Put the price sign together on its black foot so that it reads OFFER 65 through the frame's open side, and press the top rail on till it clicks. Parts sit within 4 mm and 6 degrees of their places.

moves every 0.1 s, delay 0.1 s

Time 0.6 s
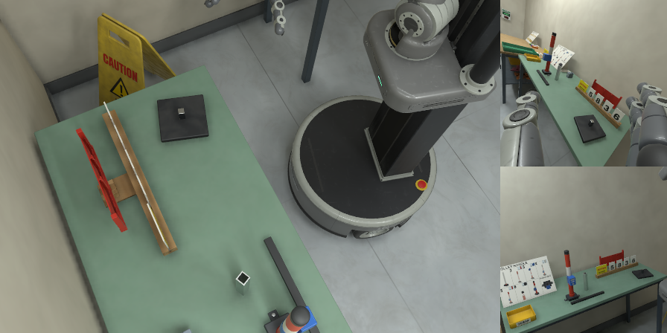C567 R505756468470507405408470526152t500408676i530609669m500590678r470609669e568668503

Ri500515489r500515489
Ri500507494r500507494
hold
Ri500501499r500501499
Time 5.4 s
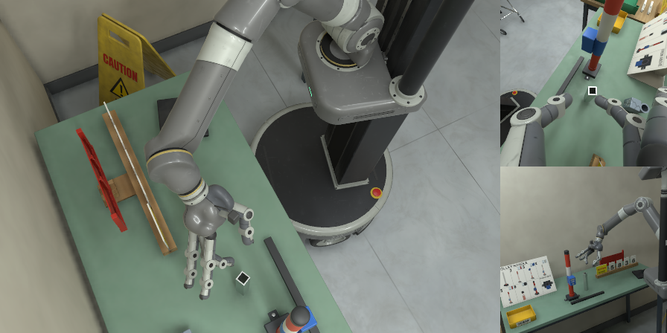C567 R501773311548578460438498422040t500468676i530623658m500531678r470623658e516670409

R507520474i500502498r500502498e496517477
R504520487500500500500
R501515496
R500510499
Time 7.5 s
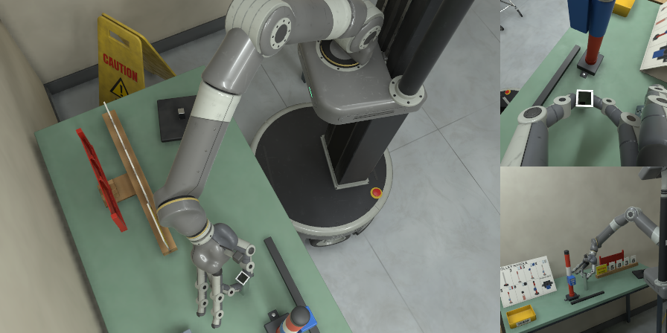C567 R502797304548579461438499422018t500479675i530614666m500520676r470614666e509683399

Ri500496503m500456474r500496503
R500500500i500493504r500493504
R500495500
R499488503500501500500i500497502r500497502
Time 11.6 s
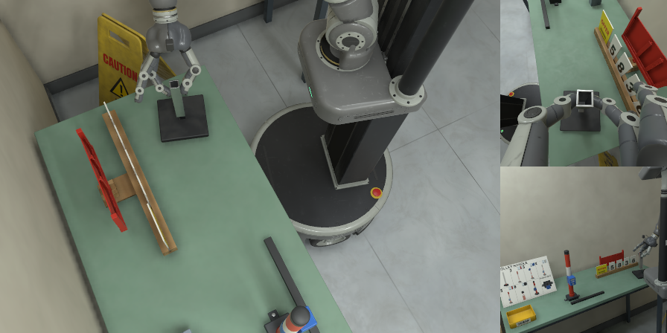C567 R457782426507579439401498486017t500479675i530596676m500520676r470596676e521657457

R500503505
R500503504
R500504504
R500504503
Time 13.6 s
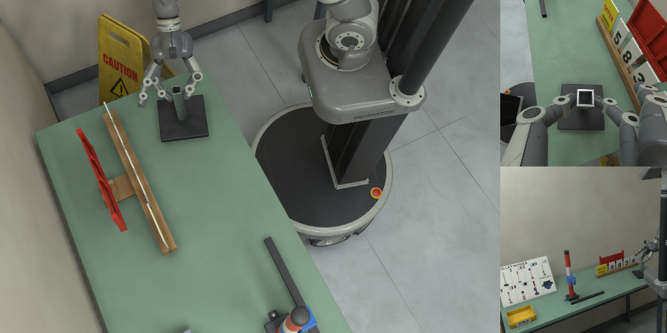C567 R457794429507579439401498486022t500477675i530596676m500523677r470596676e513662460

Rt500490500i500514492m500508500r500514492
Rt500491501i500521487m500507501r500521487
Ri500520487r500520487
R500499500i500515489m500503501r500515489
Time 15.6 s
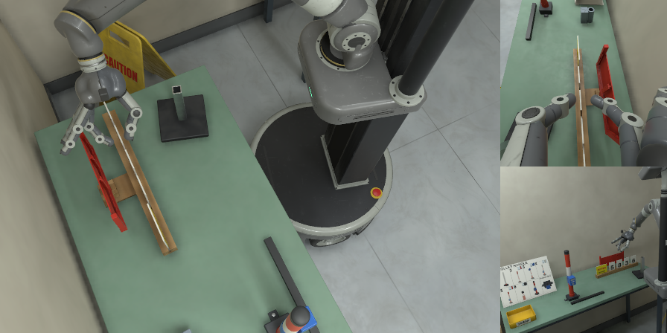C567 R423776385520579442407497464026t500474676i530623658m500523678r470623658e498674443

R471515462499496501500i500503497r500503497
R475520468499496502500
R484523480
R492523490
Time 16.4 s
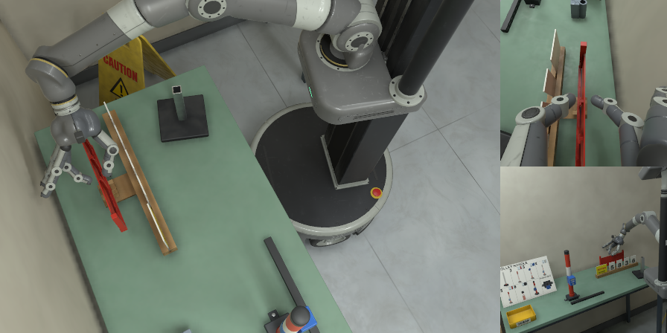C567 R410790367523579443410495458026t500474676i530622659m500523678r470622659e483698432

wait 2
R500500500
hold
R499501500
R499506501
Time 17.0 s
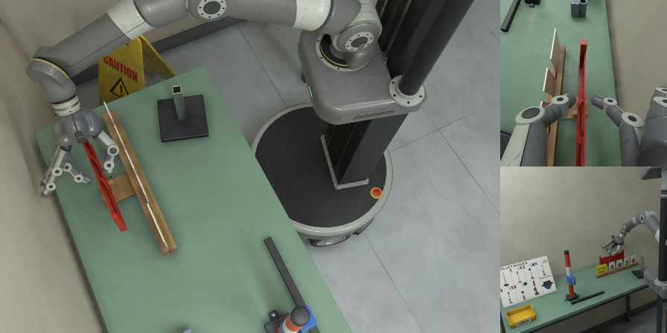C567 R410790368523579443410495457026t500474676i530622659m500523678r470622659e483698432

R500511501t500504500i500502498m500496500r500502498
R500515501500501500500t500505500m500495500
R500516501t500505500m500495500
R500512501t500505500i500503497m500495500r500503497
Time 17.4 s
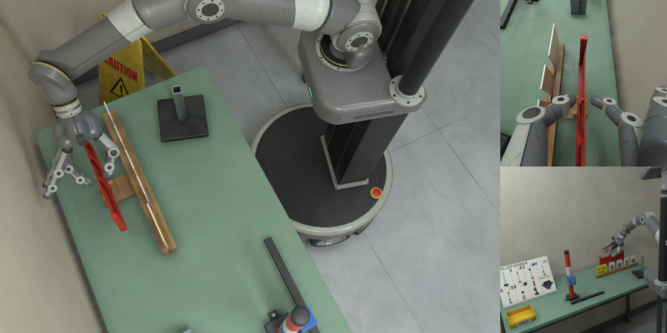C567 R410794368523579443409495458021t500476676i530622660m500521678r470622660e482700432

R500507500t500505500m500495500
R500504500t500505500m500495500
Rt500505500m500495500
R500501500t500505500m500495500
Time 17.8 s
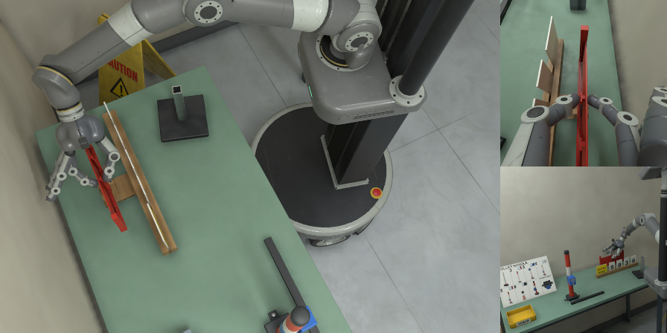C567 R410798368523579443409495458009t500482676i530621660m500515678r470621660e481702432

Rt500505498i500503497m500491496r500503497
Rt500517492i500500499m500473486r500500499
Rt500528484i500497503m500458472r500497503
R500499500t500531482i500494505m500455469r500494505
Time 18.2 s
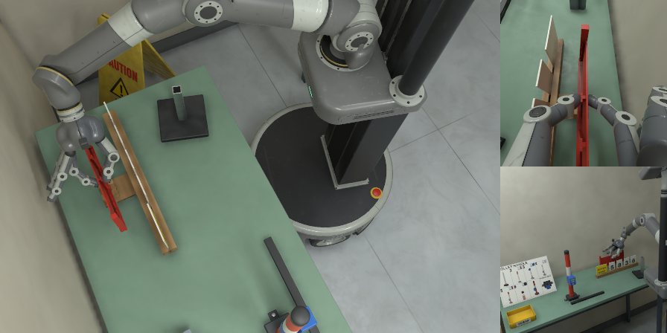C567 R410799368522579443409495458004t500485675i530618663m500513677r470617663e481702432

R500494500i500494505m500454469r500494505
R500487500i500493505r500493505
R500475500i500494504
R501463502i500496503r500496503
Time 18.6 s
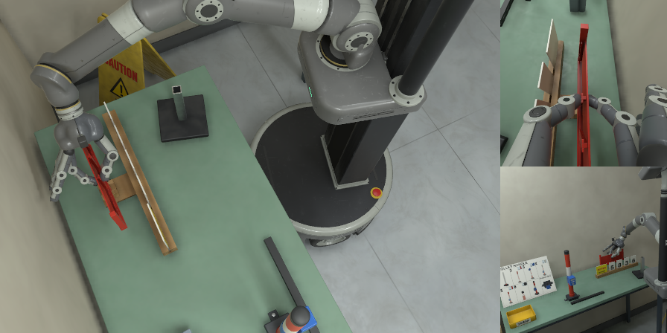C567 R410795368522579443409495458003t500486675i530611668m500513677r470611668e481701432

R506457509500501500500i500495503r500495503
R513457517500502500500
R518459524500503500500i500498501r500499501
R522463528500504500500i500498501r500497501
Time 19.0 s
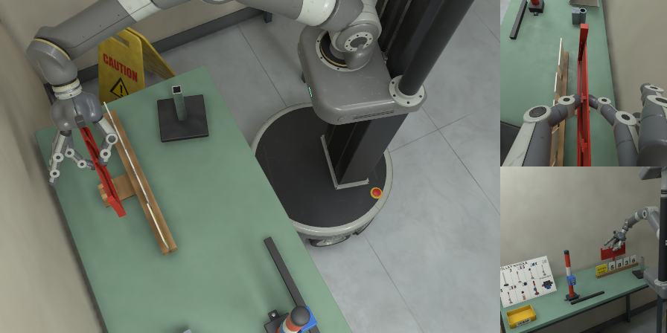C567 R414777373520579442408495461003t500486675i530605672m500513677r470606672e488689435

R525467531500505499500i500497502
R526470533500505499500
R527473534500505499500i500497501r500495502
R528475535500505499500i500499500r500494503
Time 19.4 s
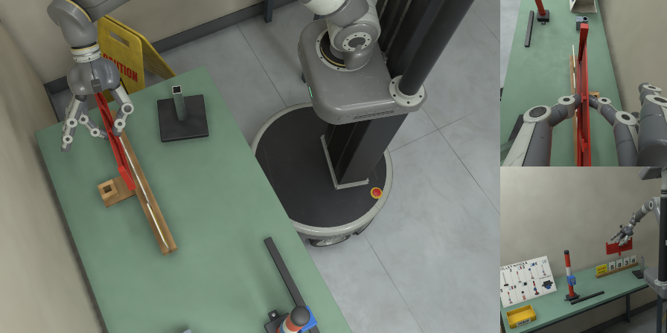C567 R425763387515579440405494468003t500486675i530603673m500513677r470603673e502671443

R529476536501505499500
R529478537501505499500i500497501r500495502
R529481537500505499500
R530484539500505499500t500529484i500496502
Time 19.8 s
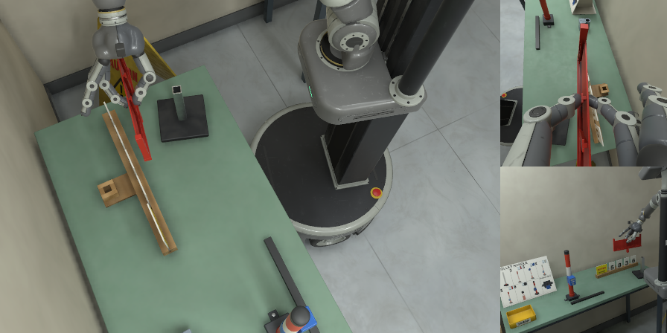C567 R437753403509579439403494477003t500486675i530600674m500513677r470596676e518658449

R531488540500505499500i500495502
R531492539500504499500
R529499537501503499500
R525507532501503499500
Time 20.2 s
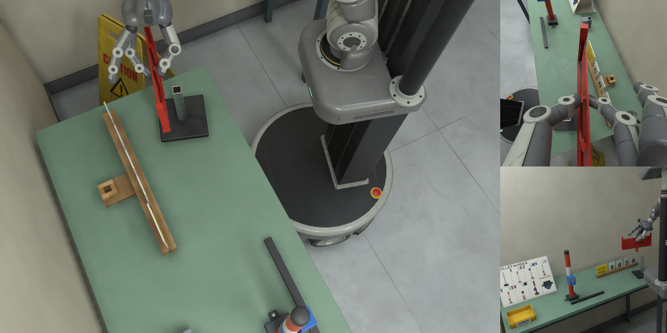C567 R451748420504579438401494485003t500486675i530595676m500513677r470595676e534650453

R517514522
R509518512
R503516505
R501511501
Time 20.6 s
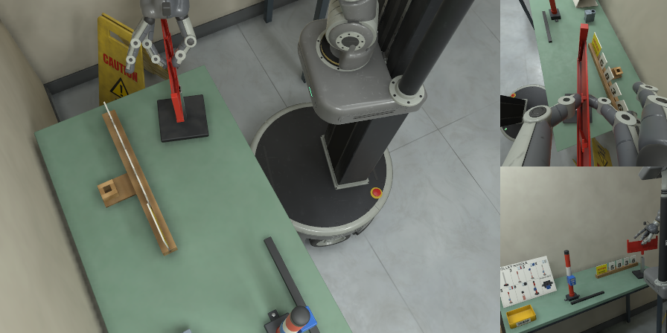C567 R457754428504579439401494487003t500486675i530594676m500513677r470595676e538649455

R500505501
hold
R500500500
hold
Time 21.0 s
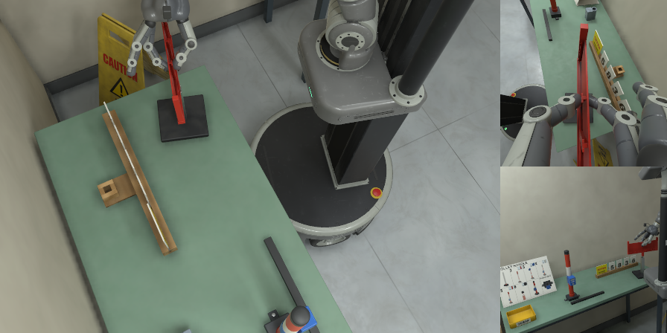C567 R457757428504579439401495487003t500486675i530594676m500513677r470595676e537649455

hold
hold
R500501500500501500500
R501503500500502502500
R502504499500503502500
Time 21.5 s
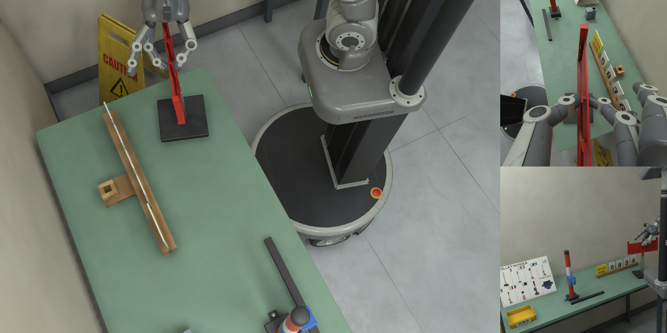C567 R457757428504579439401495488003t500486675i530594676m500513677r470595676e537649455

R502504499
R500504500500501501500
R499505500500500501500
R500504500
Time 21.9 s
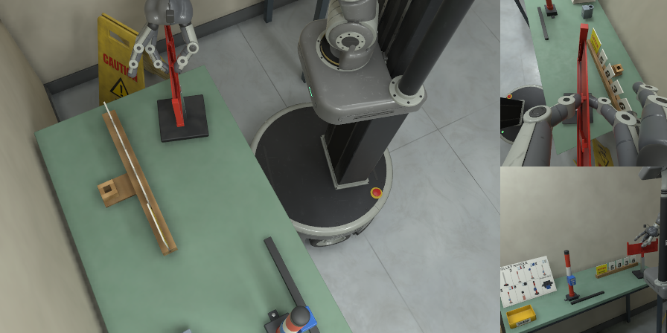C567 R457759428500579439401492490003t500486675i530594676m500513677r470595676e538649455

R501504500
R500504501
R500502501
hold
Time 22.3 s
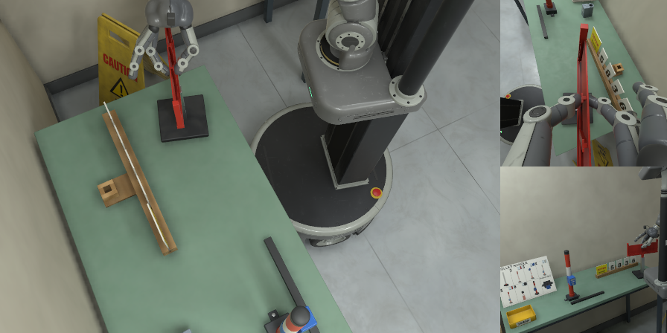C567 R458761428500579439401492490003t500486675i530594676m500513677r470595676e537649455

hold
R500505500
R500511500t500522489m500463479
R500514500t500508497m500486495
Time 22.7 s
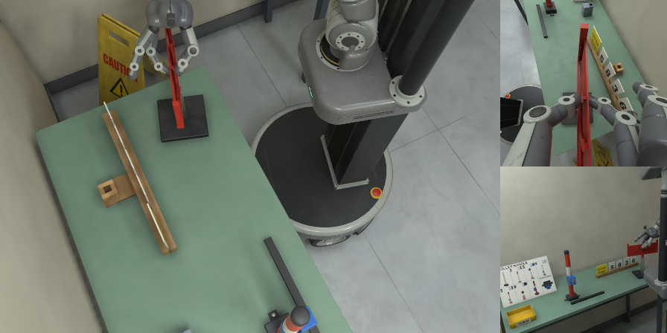C567 R458762428500579439401492490003t500486675i530594676m500513677r470595676e536650455

R500514500t500499500m500501500
R500510500t500498500m500502500
R500504500t500497499m500503499
R501501500t500496499m500503499
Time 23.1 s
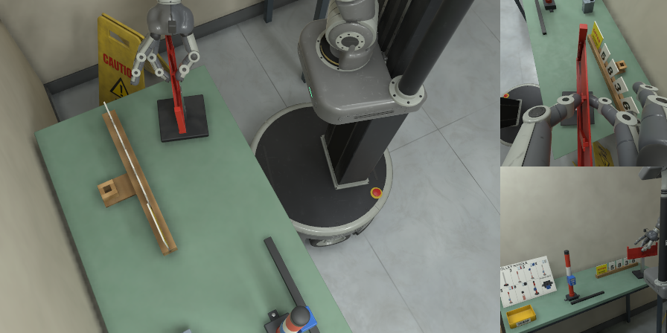C567 R457768428500579439401492490009t500483675i530594676m500515678r470595676e533651456

Rt500490500i500514493m500509499r500514493
R500500500t500491501i500520489m500508500r500517491
Ri500522486m500506501r500517490
R500499500t500497501i500516489r500516489
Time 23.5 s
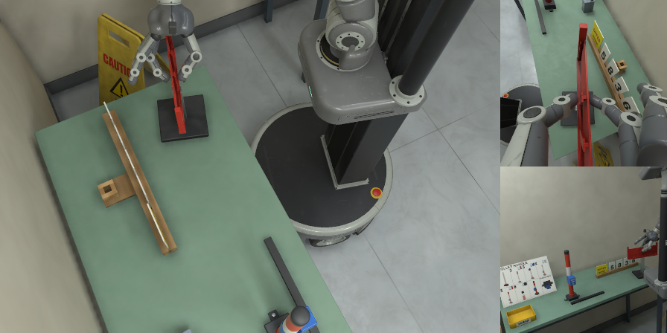C567 R458768428500579439401492490022t500476675i530605671m500522677r470605671e533651456

R500494500i500512491r500514490
R500487500r500510492
R499477499i500503497r500505495
R497469495t500504500i500502498m500496500r500503497
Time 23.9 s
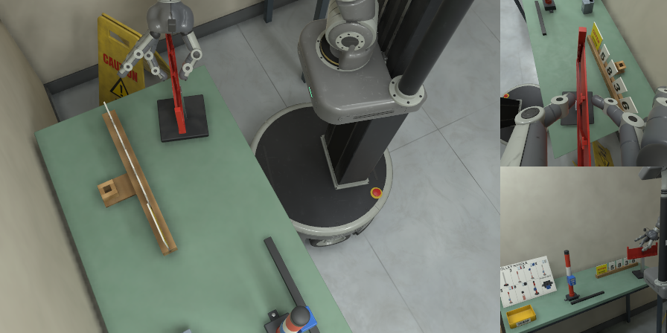C567 R457764428500579439401492490027t500473676i530624658m500524678r470622659e536650455

R490471482500499500500t500508498i500499500m500488496r500500501
R483479468500498500500t500503500i500503497m500497500r500501499
R479490458500496499500t500509497i500502498m500487495r500497502
R479497453499496500500t500499501i500503497m500504502r500500499
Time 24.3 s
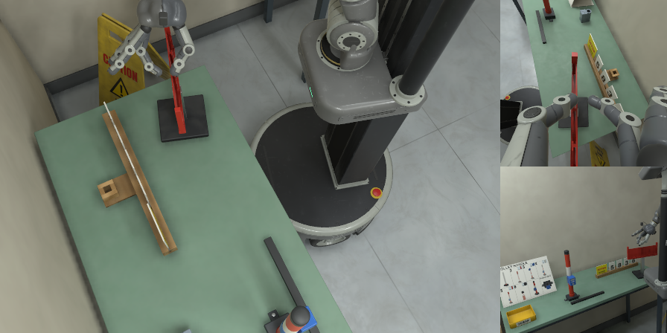C567 R452753418501579439401492488016t500478675i530620661m500517677r470623658e535650452

R482502451499496501500i500503497r500503497
R486505451499495501500r500503497
R489509450499495501500i500503497m500503501e480510484
R491513450500496501500i500503497
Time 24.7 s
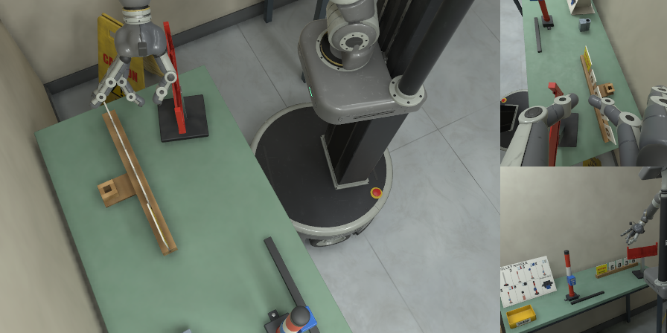C567 R445754396506579439402492480019t500478676i530619662m500520678r470618663e526654447

R494515450500496501500i500503497r500507494
R496516451499495501500i500503497
R499519453499495501500
R501522453499496501500i500505496r500505496
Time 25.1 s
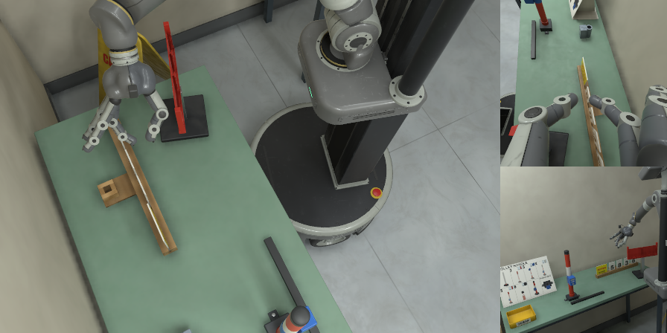C567 R442760376510579439404492474019t500478676i530616664m500520678r470620661e519658441

R504525454499496501500
R506527456499495501500
R507531460499495501500i500505496
R508535463500496501500i500504496
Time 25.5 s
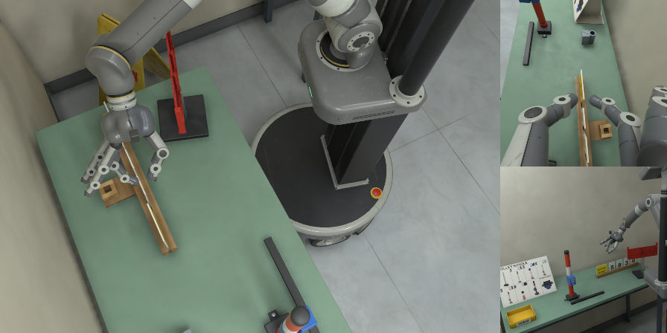C567 R444772354516578440407492465019t500478676i530621661m500520678r470625657e508667431

R508538470500497501500
R508539477499498501500i500504496
R505534487
R502527496
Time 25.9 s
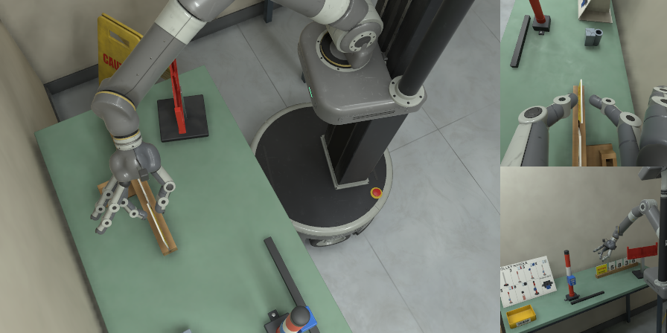C567 R448789341519578440408492461019t500478676i530621661m500520678r470625657e501676424

R501518500
R500512501
R500506501
hold
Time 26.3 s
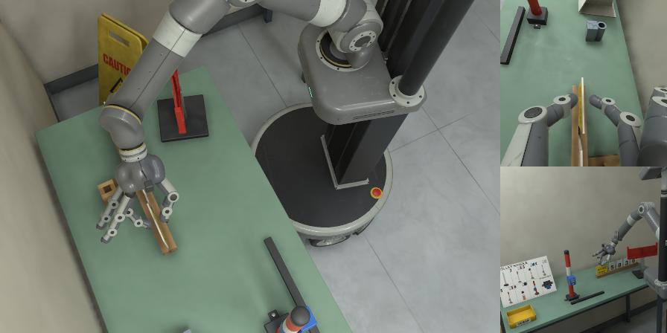C567 R448796340518578440408491461019t500478676i530621660m500520678r470625657e499678424

R500500500i500505496
hold
R500501500i500503497
hold
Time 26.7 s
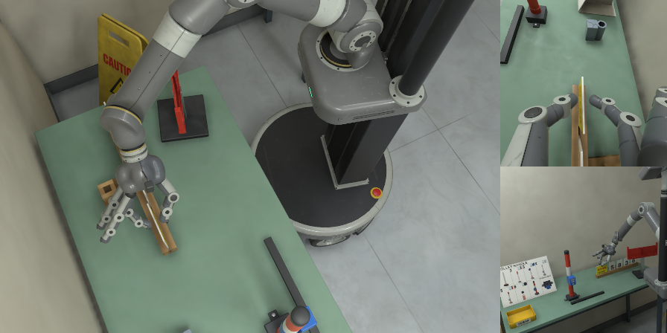C567 R448796340518578440408491461019t500478676i530625657m500520678r470625657e499678424

R500501501t500504500m500496500
R499508501t500505500m500495500
R499514501t500505500m500495500
R499513500t500505500m500495500
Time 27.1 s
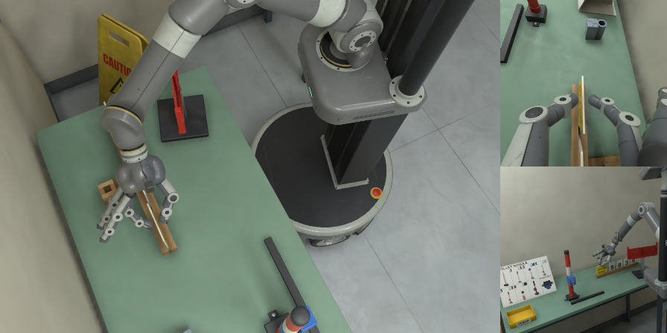C567 R448799341518578440408491461013t500481676i530625657m500517678r470625657e497680424

R499508500t500505500m500495500
R500504500t500505500m500495500
Rt500505500m500495500
Rt500505500m500495500
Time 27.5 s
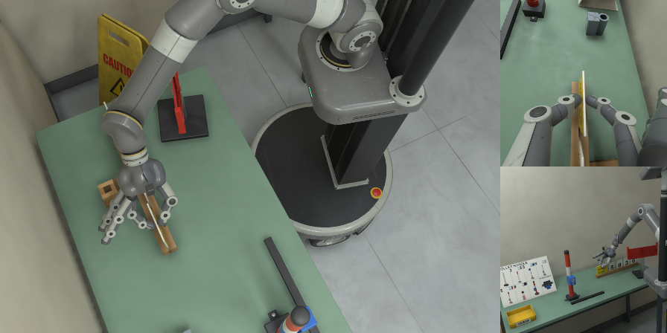C567 R448802341518578440408491461002t500486676i530625657m500512678r470625657e496682423

Rt500505498i500499501m500491496r500499501
Rt500517491i500494505m500473485r500495505
Rt500527483i500493506m500458471r500493506
Rt500530481i500493506m500455467r500492506
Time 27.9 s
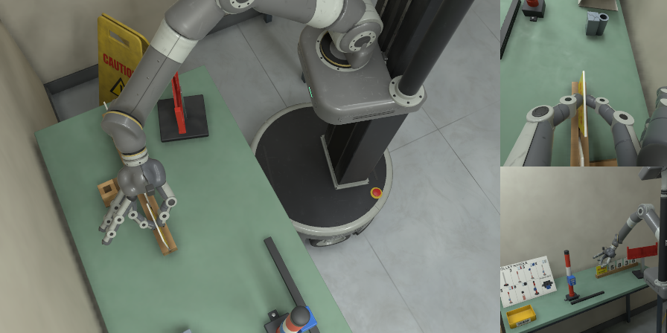C567 R448802341518578440408491461000t500488675i530622659m500509678r470623659e496682423

R500494500t500530482i500492506m500455468r500490507
R500486500i500492506r500493505
R500472501i500492506
R500460501i500492505r500501500
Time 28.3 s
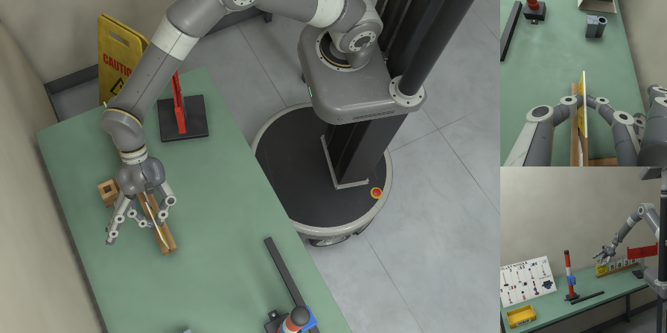C567 R448798341518578440408491461000t500489675i530613666m500509677r470607671e497680424

R501452502500501500500i500492505e523476501
R501449503i500492505e525475503
R501447505500502500500i500492504r500499500
R501447508500504499500i500494503r500497502
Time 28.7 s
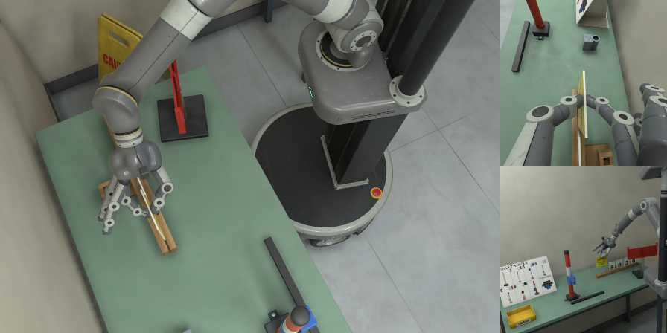C567 R448773342515578439407490464000t500489675i530602673m500509677r470608670e510667426

R502447512500504499500r500496502
R503448515500504500500t500529483i500496502r500495503
R504451520500504500500i500496502r500497501
R504453525500504499500r500497501
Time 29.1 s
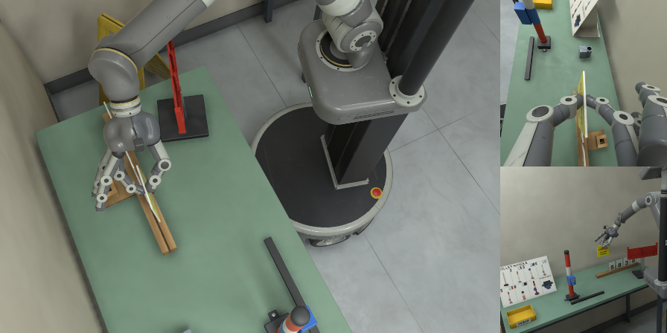C567 R449753347512578439405490470000t500489675i530598675m500509677r470603673e519659431

R504456531501504499500
R505461536501504499500i500498500r500495502
R507467540500504499500
R507472545500504500500r500495502
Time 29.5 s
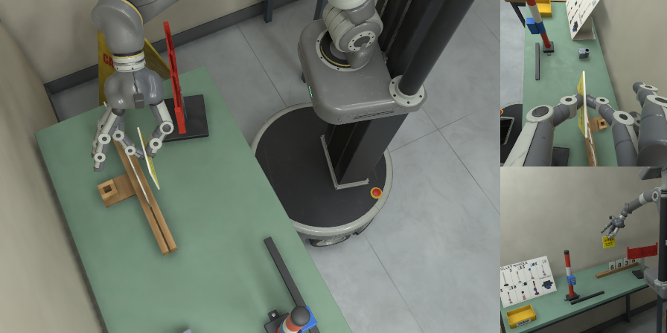C567 R451734362507578438403491476000t500489675i530594676m500509677r470599674e532652438

R508479549500504499500
R509485551500504499500
R508491553500504499500
R508495553500503499500
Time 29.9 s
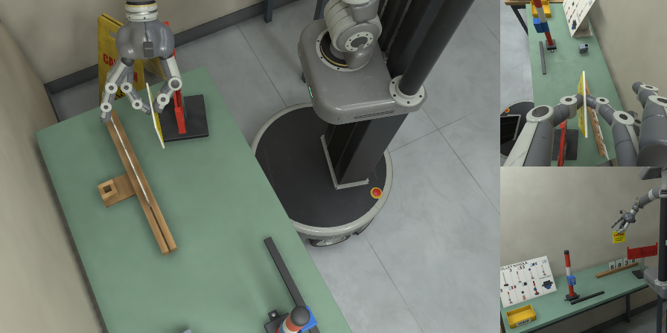C567 R456725386502578437402490484000t500489675i530594676m500509677r470595676e548646446

R508500553501503499500
R507505552501503499500
R507512547
R506518538500501500500
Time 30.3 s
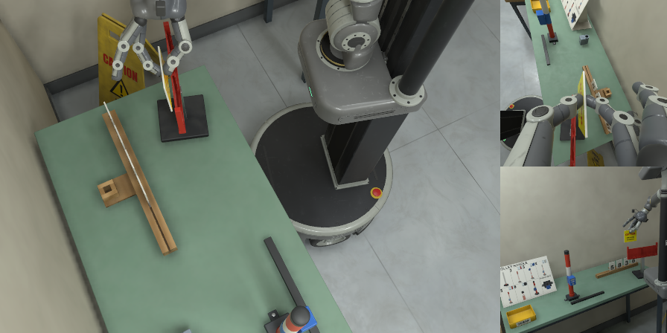C567 R459726406500578437401491489000t500489675i530594676m500509677r470595676e553645449

R502523522
R501525507501500499500
R500521500
R500513500
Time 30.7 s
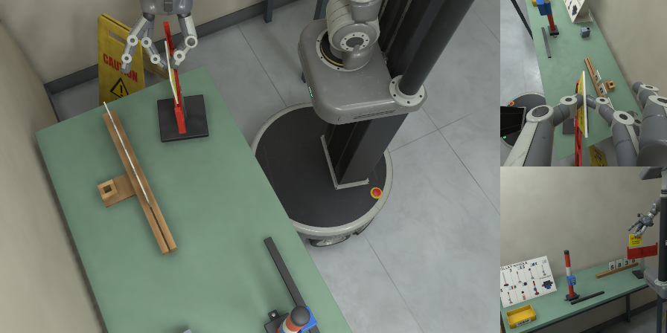C567 R460737414500578437401491489000t500489675i530594676m500509677r470595676e551646450

R500507501
hold
hold
hold
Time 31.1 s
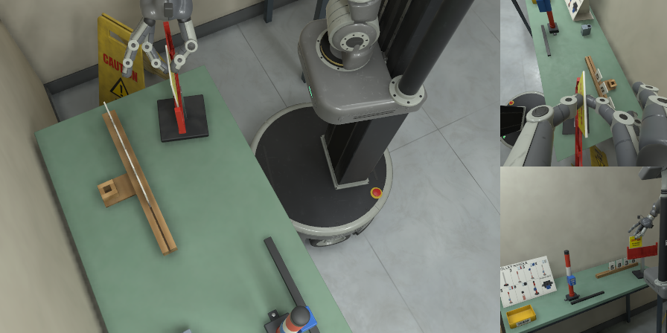C567 R460739414500578438401491489000t500489675i530594676m500509677r470595676e550646450

hold
R501501499500500501500
R502502497500500502500
R503502495500501503500
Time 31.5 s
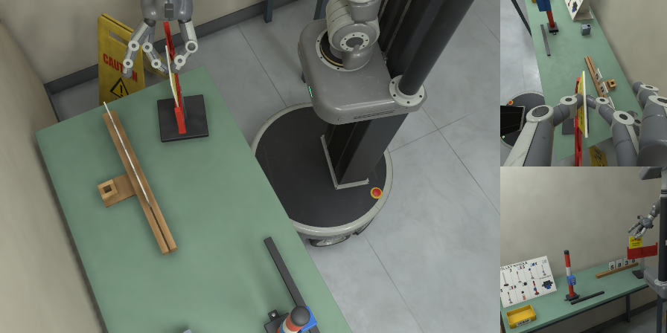C567 R460739414499578438401490489000t500489675i530594676m500509677r470595676e551646450

R503502496500501503500
R502502497
R500503499500500501500
R500504500
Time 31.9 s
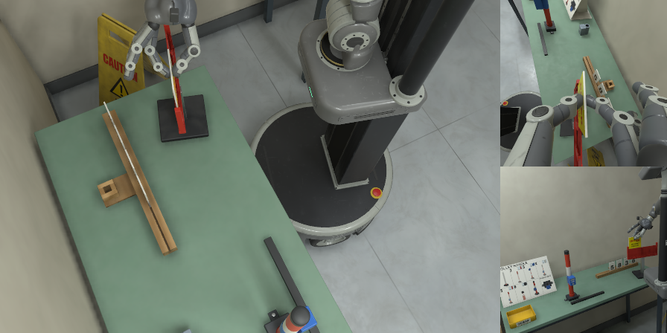C567 R461740412496578438401487490000t500489675i530594676m500509677r470595676e553645450

R500504500
R499504500
R499503500
R499503500
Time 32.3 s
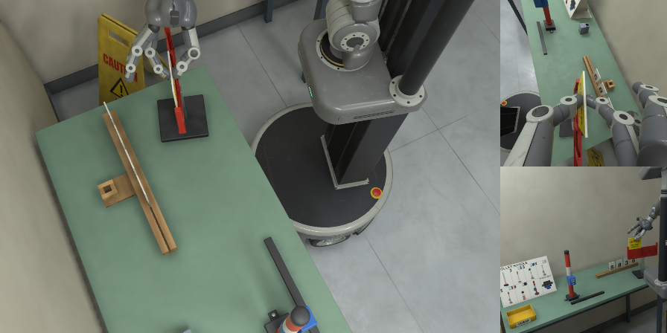C567 R460742412496578438401487490000t500489675i530594676m500509677r470595676e553645450

R500504500
R500505500
R500505501
R500503501
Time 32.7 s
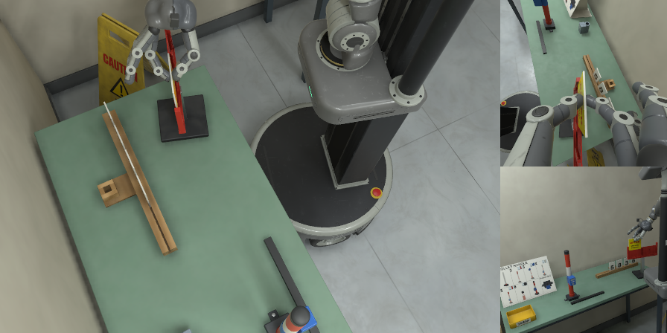C567 R460744412496578438401487490000t500489675i530594676m500509677r470595676e551646450

hold
hold
R500506500
R500513500
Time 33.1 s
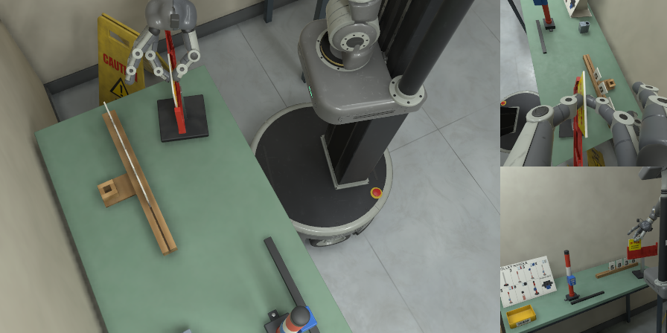C567 R460745412496578438401487490000t500489675i530594676m500509677r470595676e551646450

R500523500
R501530500t500522488m500464478
R500528500t500508497m500486494
R500522500t500499500m500501500
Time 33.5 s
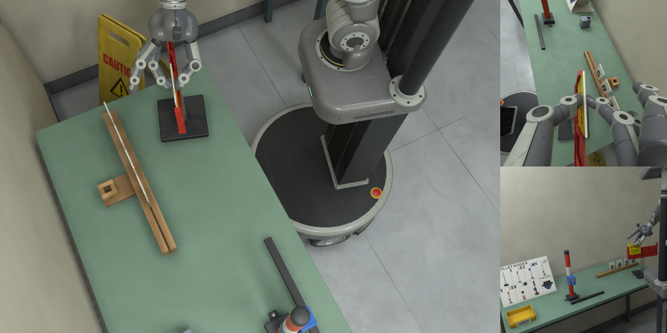C567 R460757412496578437401487490000t500489675i530594676m500509677r470595676e544647450

R500513501t500498500m500502500
R501505500t500497500m500503500
R501501500t500496499m500503499
Rt500490500i500514493m500509500r500514493
